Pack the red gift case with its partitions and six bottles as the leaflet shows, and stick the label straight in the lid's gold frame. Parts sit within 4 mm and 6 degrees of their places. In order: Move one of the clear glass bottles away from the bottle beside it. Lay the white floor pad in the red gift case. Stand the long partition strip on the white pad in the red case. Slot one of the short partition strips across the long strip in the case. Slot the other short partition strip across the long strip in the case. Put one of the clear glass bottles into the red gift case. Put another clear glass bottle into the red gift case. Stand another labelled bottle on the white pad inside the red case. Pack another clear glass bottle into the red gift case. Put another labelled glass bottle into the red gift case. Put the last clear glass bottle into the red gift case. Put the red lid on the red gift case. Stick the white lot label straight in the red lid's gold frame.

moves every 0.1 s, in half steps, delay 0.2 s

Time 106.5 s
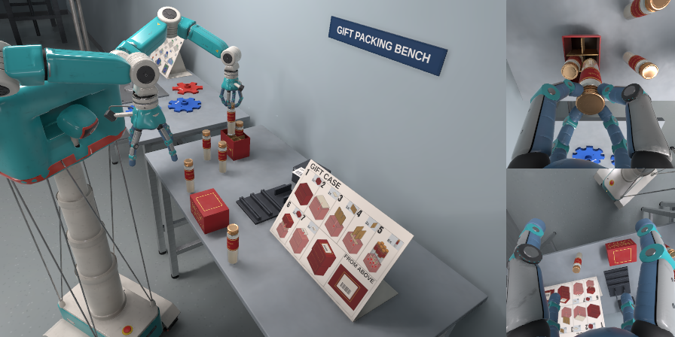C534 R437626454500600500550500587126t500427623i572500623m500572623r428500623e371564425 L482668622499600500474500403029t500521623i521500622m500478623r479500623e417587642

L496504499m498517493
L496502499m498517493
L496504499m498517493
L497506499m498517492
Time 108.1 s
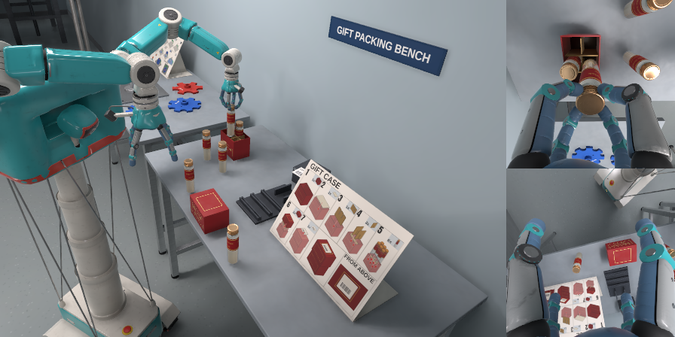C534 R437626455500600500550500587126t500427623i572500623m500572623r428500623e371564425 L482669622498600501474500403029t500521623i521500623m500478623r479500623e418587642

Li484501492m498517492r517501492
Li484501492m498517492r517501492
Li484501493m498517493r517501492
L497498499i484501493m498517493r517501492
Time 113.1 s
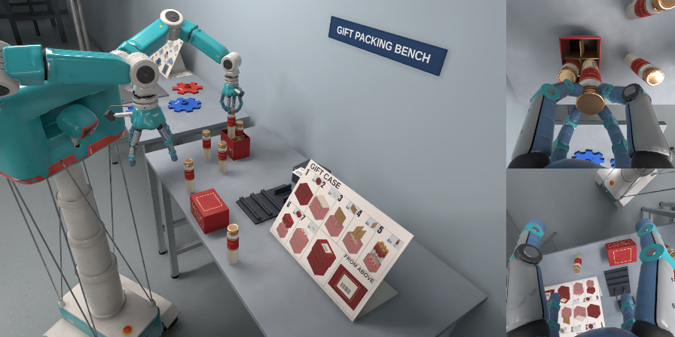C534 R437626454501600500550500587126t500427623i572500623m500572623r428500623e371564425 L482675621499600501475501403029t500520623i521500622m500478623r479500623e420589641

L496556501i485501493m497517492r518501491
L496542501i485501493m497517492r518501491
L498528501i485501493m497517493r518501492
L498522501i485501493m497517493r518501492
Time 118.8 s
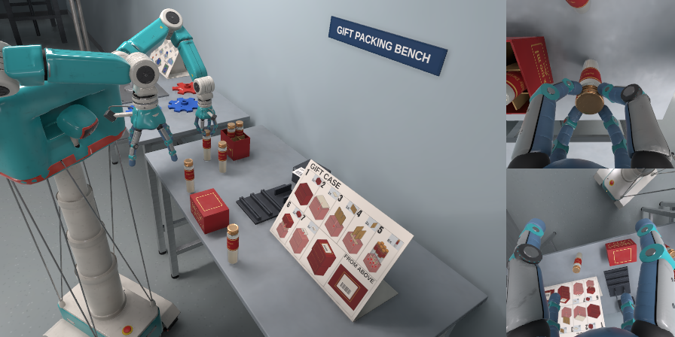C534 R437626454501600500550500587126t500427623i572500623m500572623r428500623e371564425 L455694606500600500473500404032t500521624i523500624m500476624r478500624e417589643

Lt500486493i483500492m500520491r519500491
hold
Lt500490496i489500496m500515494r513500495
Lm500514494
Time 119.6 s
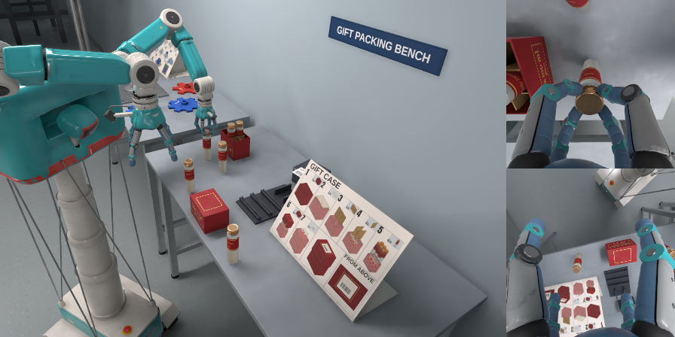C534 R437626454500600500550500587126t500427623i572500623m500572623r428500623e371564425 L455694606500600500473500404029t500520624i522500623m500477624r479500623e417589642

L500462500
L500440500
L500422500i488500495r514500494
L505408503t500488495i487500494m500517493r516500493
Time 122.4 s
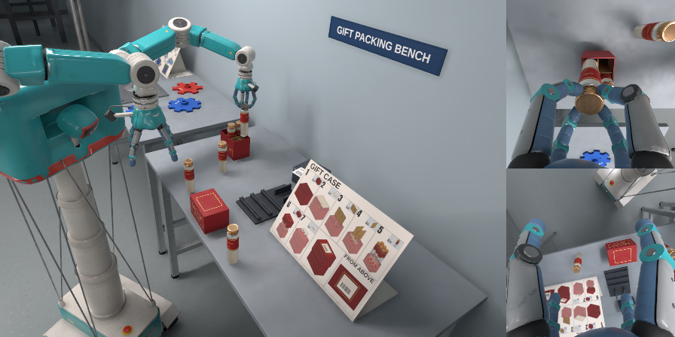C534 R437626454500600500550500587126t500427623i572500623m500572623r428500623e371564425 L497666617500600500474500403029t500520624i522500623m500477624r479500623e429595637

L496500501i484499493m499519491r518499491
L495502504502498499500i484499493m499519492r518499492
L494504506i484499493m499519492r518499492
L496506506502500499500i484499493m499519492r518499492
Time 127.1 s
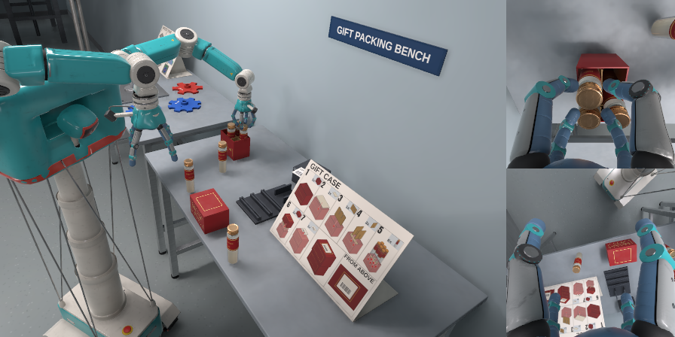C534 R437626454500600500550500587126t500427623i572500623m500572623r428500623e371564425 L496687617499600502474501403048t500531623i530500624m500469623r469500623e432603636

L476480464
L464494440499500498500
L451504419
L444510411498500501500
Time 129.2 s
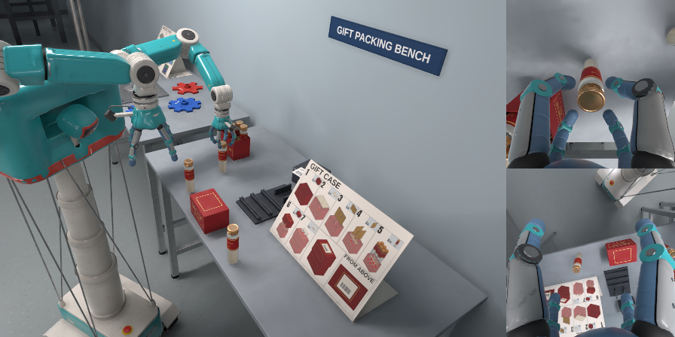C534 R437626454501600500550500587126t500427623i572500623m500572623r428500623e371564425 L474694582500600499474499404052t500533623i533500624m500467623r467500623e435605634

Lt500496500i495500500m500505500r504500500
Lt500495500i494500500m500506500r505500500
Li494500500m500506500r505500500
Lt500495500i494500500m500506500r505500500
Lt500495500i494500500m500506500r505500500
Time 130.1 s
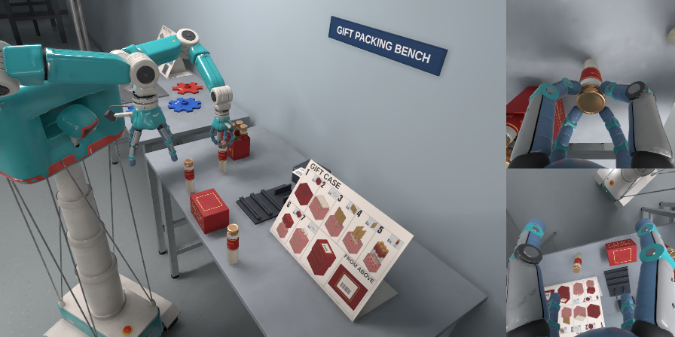C534 R437626454500600500550500587126t500427623i572500623m500572623r428500623e371564425 L474694582500600500474500404033t500524623i523500624m500477624r476500623e435605634

Lt500495498i491500496m500509496r507500497
Lt500491496i485500493m500515493r514500494
Lt500488494i481500491m500519491r518500492
Lr517500492
Lm500517492
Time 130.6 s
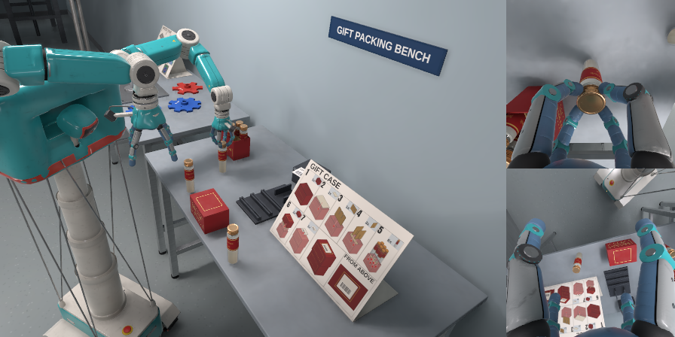C534 R437626454500600500550500587126t500427623i572500623m500572623r428500623e371564425 L474694582500600500474500404030t500522623i521500624m500479623r478500623e435605634

hold
hold
L498480501
L498460501
L501438502t500491496i485500493m500515493r514500494
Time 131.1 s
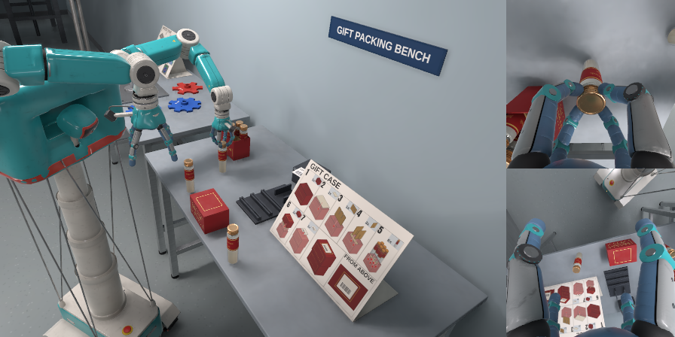C534 R437626454500600500550500587126t500427623i572500623m500572623r428500623e371564425 L474693582500600500474500404029t500522623i521500623m500479623r478500623e435605634

L499420504t500492497i487500494m500513495r512500495
L502406514t500491496i485500493m500515493r514500494
L507400523t500489495i483500492m500516492r515500493
L513400534i482500492m500517492r516500493
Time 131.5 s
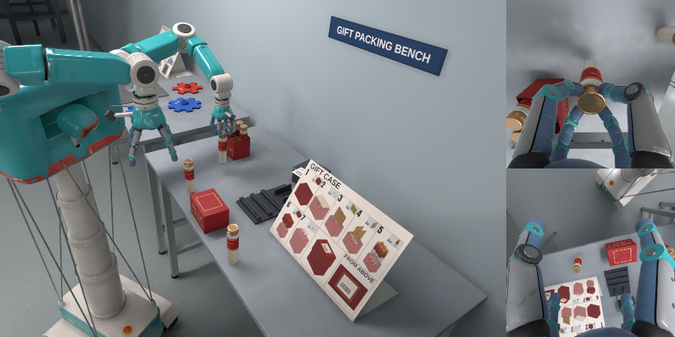C534 R437626454500600500550500587126t500427623i572500623m500572623r428500623e371564425 L475677583500600500474500404029t500522623i521500623m500479623r478500623e431597636

L517404545
L521412556
L524420566500498500500
L525428570
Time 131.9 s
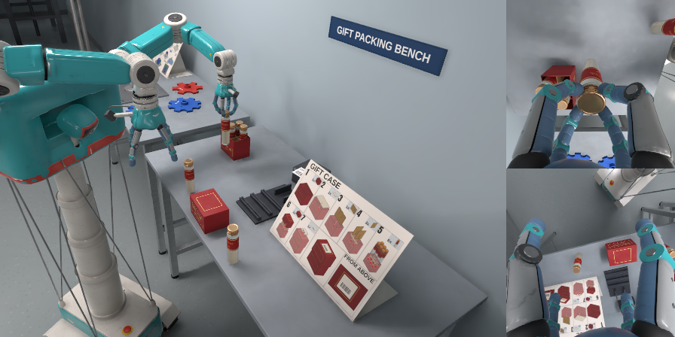C534 R437626454500600500550500587126t500427623i572500623m500572623r428500623e371564425 L478659591500600499474499404029t500522623i521500623m500479623r478500623e425591638

L526442567
L519470551
L510500530
L506530517
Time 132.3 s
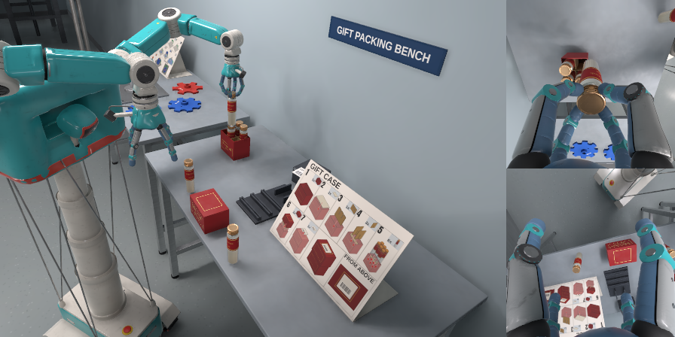C534 R437626454501600500550500587126t500427623i572500623m500572623r428500623e371564425 L484646605500600499475499403029t500522623i521500623m500479623r478500623e420587640

L503552510
L501564510
L501562510
L501550510
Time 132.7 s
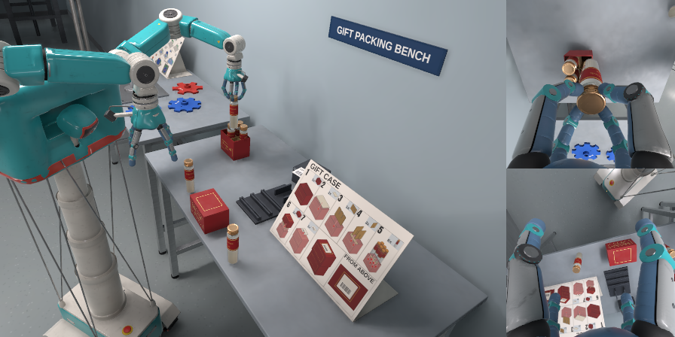C534 R437626454500600500550500587126t500427623i572500623m500572623r428500623e371564425 L486657609500600499475499403029t500522623i521500623m500479623r478500623e421588640

L501536508
L499518504
hold
L498496501
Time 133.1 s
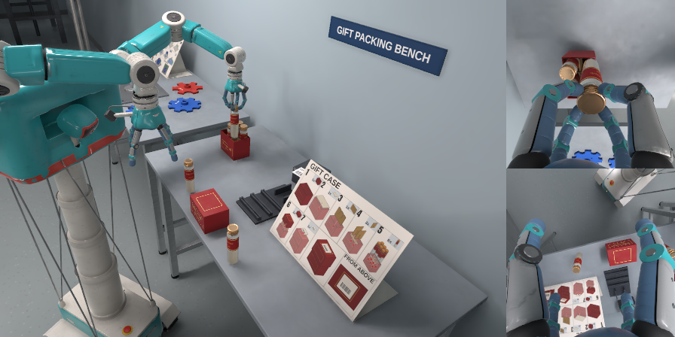C534 R437626454500600500550500587126t500427623i572500623m500572623r428500623e371564425 L486666611499600499475499403029t500522623i521500623m500479623r478500623e423590640

hold
hold
L502500506
L503502510
L504504511502498499500
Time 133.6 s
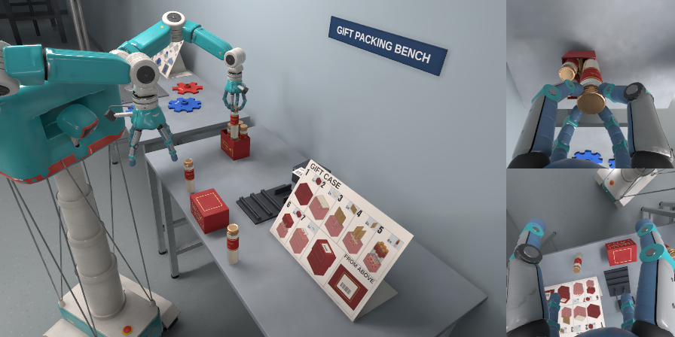C534 R437626454500600500550500587126t500427623i572500623m500572623r428500623e371564425 L486666611500600499475499403029t500522623i521500623m500479623r478500623e423590640

L506506511
L502508506
L500510500
L497506499
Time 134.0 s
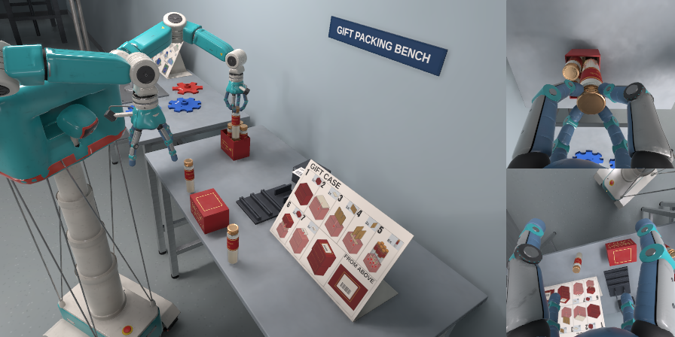C534 R437626454500600500550500587126t500427623i572500623m500572623r428500623e371564425 L488668613500600500475500403029t500522623i521500623m500479623r478500623e424591640

L497502497
L497500497
L497504499i483501492r517501492
L499508503
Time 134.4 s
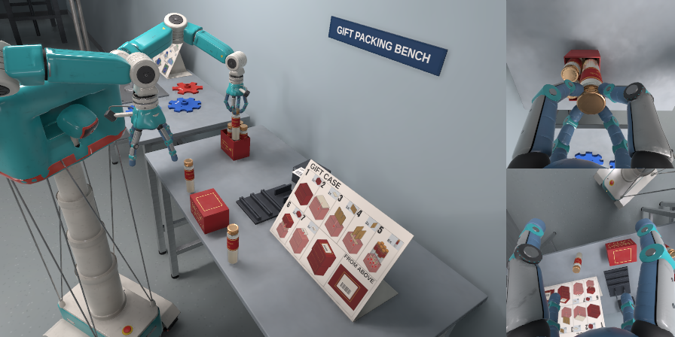C534 R437626454500600500550500587126t500427623i572500623m500572623r428500623e371564425 L488670612500600500475500403029t500522623i521500623m500479623r478500623e424592640

L499508503
L499504503
hold
hold
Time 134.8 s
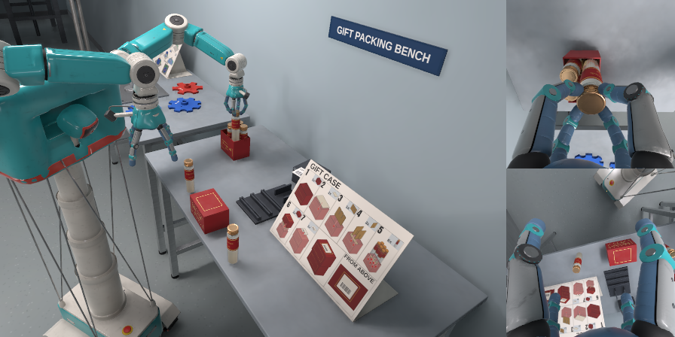C534 R437626454500600500550500587126t500427623i572500623m500572623r428500623e371564425 L488672613500600500475500403029t500522623i521500623m500479623r478500623e425593639

hold
L500516500
L500540500
L498558501
L498562501
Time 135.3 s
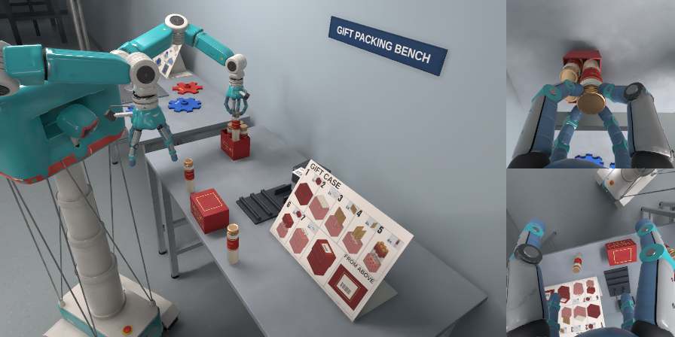C534 R437626454501600500550500587126t500427623i572500623m500572623r428500623e371564425 L488675613500600500475500403029t500522623i521500623m500479623r478500623e426595639

L498552501498502501500
L498536501
L498526501500500500500
L498520501
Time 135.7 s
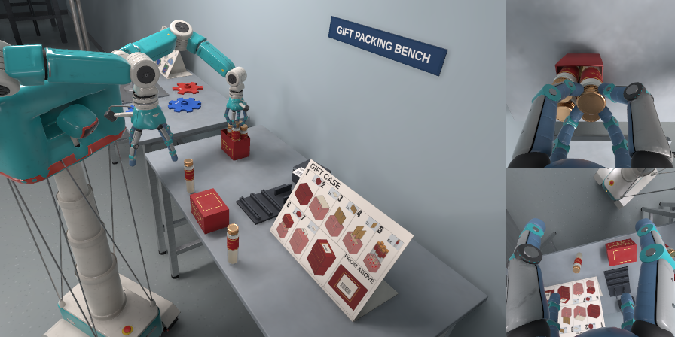C534 R437626454500600500550500587126t500427623i572500623m500572623r428500623e371564425 L488688613499600500475499403029t500522623i521500623m500479623r478500623e429600638

L498508501
L498500501
hold
hold
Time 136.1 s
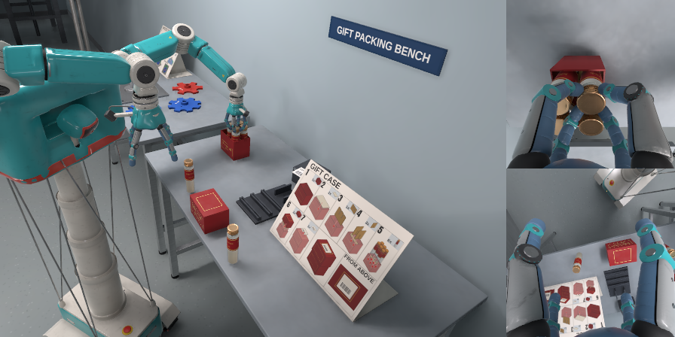C534 R437626454500600500550500587126t500427623i572500623m500572623r428500623e371564425 L488692613499600500475500403029t500522623i521500623m500479623r478500623e430602638

Lt500494498i491501497m500508497r509501497
Lt500501500i499500500m500501500r501500500
Lt500502500i501500500m500499500r499500500
Lt500503500i503500500m500498500r497500500
Lt500503499i503500499m500496499r497500499
Lt500504500i506500500m500494500r495500500
Li505500500r496500500
hold
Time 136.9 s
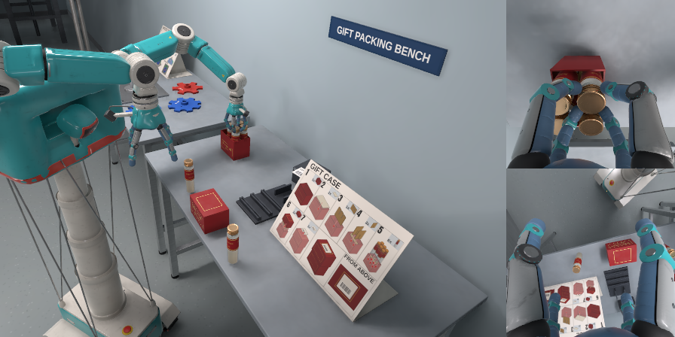C534 R437626454500600500550500587126t500427623i572500623m500572623r428500623e371564425 L488692613499600500475500403037t500526623i524500623m500476623r475500623e430602638

Lm500498500
hold
hold
L498482501
L498462501t500504500i504500500m500496500r496500500
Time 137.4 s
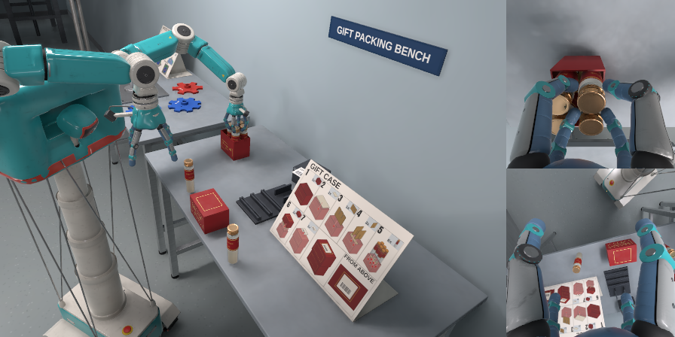C534 R437626454500600500550500587126t500427623i572500623m500572623r428500623e371564425 L488692613499600500475500403043t500528623i529500624m500472623r471500623e430602638

L497450497m500496500
L492450490500498500500
L482462476500494500500
L472478459500494500500t500501500
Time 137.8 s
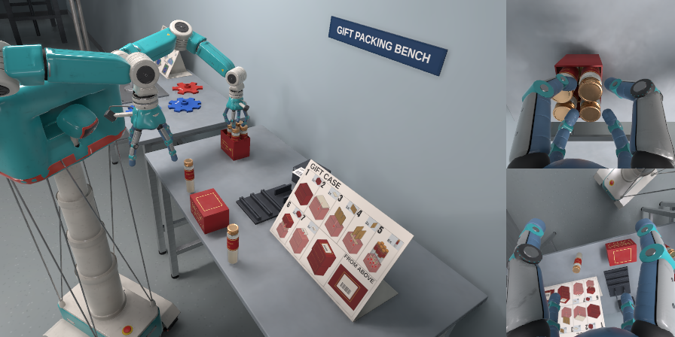C534 R437626454500600500550500587126t500427623i572500623m500572623r428500623e371564425 L487683612500600500475500403050t500532623i532500624m500468623r468500623e427597639

L458492436500492500500
L447502416500488500500
L441504410500486500500
L440506408500486500500e519508487
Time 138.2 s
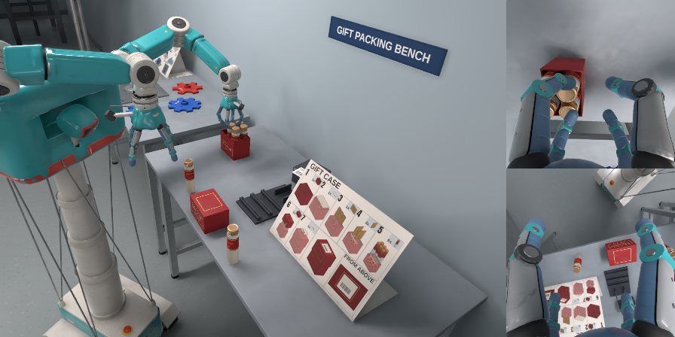C534 R437626454500600500550500587126t500427623i572500623m500572623r428500623e371564425 L479681599500600500482500402052t500533623i533500624m500468623r468500623e427595639

L440506408498486501500
L440504408498488501500
L439506409500486500500
L440506408500486500500
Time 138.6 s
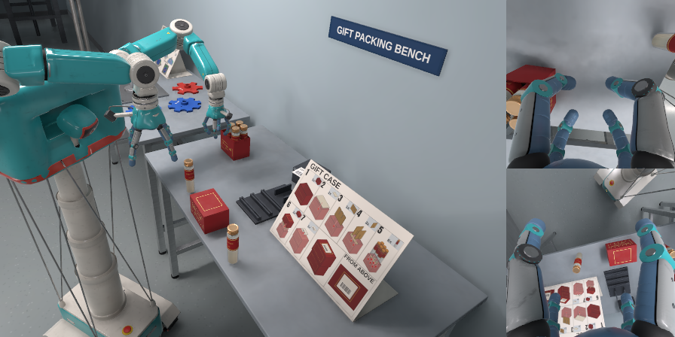C534 R437626454500600500550500587126t500427623i572500623m500572623r428500623e371564425 L467682581500600500491500400052t500533623i533500624m500468623r468500623e430597637

L440504408500486500500
L444504411498486501500
L445504417498488501500
L454504429500490500500e545536445
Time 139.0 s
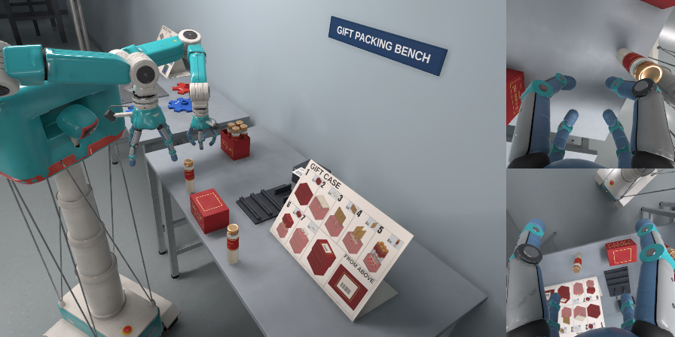C534 R437626454501600500550500587126t500427623i572500623m500572623r428500623e371564425 L454684561500600500501500400052t500533623i533500624m500468623r468500623e439605630

L464502447500492500500
L476500464500494500500
L486500483
L495498497
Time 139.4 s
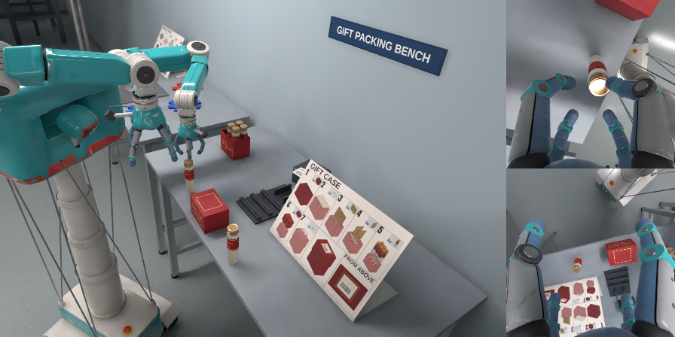C534 R437626454500600500550500587126t500427623i572500623m500572623r428500623e371564425 L445685547500600500507500400052t500533623i533500624m500468623r468500623e448613619

hold
hold
hold
hold
hold
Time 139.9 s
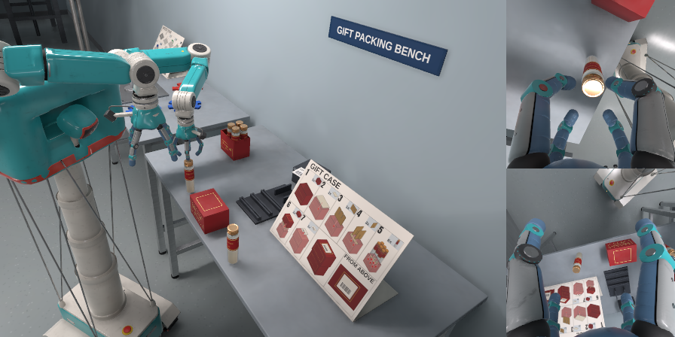C534 R437626454500600500550500587126t500427623i572500623m500572623r428500623e371564425 L444685546500600500508500400052t500533623i533500624m500468623r468500623e449614617

L500500500
hold
L498498501
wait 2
L496510501
L496524499
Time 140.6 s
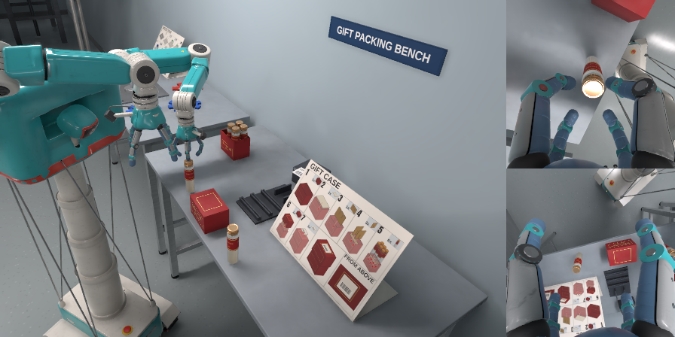C534 R437626454500600500550500587126t500427623i572500623m500572623r428500623e371564425 L444685546500600500508500400052t500533623i533500624m500468623r468500623e449615617

L496532499
L496534501
L496530501
L498524501
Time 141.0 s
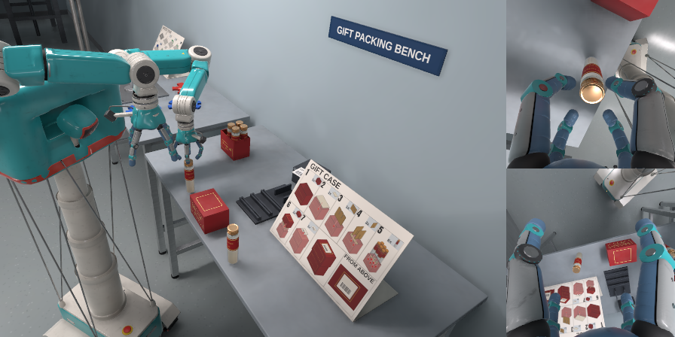C534 R437626454500600500550500587126t500427623i572500623m500572623r428500623e371564425 L443690546500600500508500400052t500533623i533500624m500468623r468500623e449618616

L498512501
hold
L498498501
Lt500496500i495500499m500505500r505500500
